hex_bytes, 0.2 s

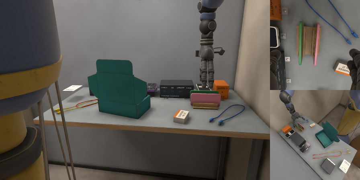R 343 256 890, -2 100 -9, -20 -10 -97, 152, tips 0 -92 177, 15 90 178, -15 90 178. Base. Camera 400, -1 31 95, 100 5 0

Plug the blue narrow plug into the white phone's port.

8457FF85C7237F7800000800800800800800800800800800800800800
